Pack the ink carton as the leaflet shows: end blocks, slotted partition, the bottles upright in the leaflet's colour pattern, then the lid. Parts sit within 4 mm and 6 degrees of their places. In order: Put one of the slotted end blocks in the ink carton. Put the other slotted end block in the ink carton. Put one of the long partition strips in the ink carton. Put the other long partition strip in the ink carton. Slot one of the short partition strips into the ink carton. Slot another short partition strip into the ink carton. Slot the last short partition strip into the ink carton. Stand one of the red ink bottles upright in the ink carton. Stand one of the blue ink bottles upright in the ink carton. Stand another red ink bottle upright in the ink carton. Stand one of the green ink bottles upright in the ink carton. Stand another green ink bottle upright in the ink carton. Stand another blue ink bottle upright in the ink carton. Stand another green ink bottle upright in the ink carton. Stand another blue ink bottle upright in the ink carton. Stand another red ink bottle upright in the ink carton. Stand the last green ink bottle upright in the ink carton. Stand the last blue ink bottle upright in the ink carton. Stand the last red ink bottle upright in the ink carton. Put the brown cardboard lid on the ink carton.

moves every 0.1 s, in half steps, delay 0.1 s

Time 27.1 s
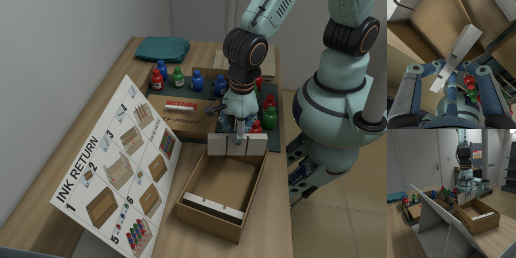C544 R525642396501600493504507600019t500478647i512509644m488509644e575523444

R502530503500526500500i496495497m504495497
R505530504500536500500
R506530506500540500500
R504530507500538500500
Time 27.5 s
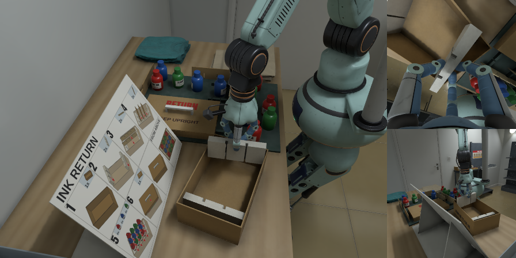C544 R526648397499600492528508596019t500478647i512510644m488510644e573524443

R502536503500524500500
R501544502500512500500
R501552502
R500550500m503496498
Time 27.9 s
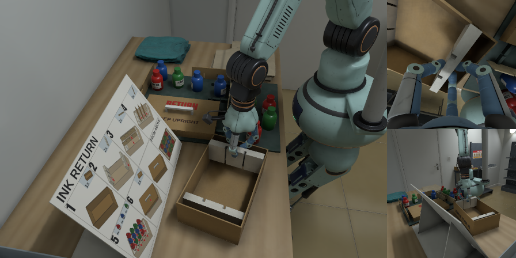C544 R526658398499600493540507591019t500478647i511510644m488510644e569528440

R500534500t500506497i500497499m500497499
R500516500t500500499i506501501m494501501
Rt500496500i510503503m490503503
Ri511503503m490503503
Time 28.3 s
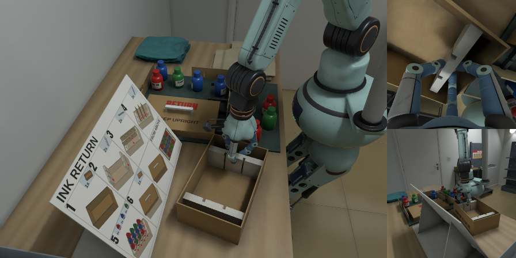C544 R526662398498600492540508592025t500476646i515511645m484511645e566530438

Rt500497501i510503503m491503503
Ri504501501m493503501
R500496500i501500500
R500478500
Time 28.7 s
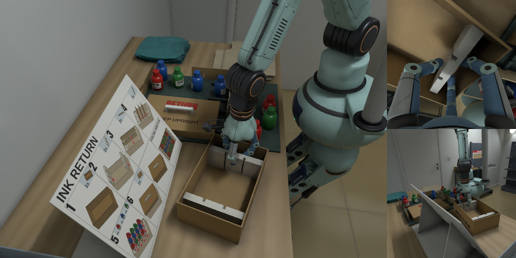C544 R526662398498600492539507592039t500473647i524513647m475514647e566530438

R501462497500498500500i499500500m501500500
R497464488503486501500m503499500
R491476475506470501500
R482488462507454500500
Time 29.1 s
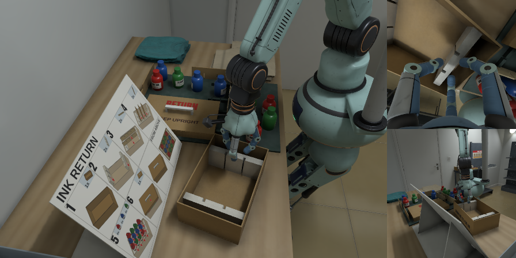C544 R525655395499600494529506595038t500473647i523513647m476513647e569528439

R479494454507444500500t500495500i505503500m496502500
R481498453507442500500t500483500i515509500m485509500
R481500453506442498500t500472500i525514500m476514500
R482500455506444498500t500465499i531518499m469518499
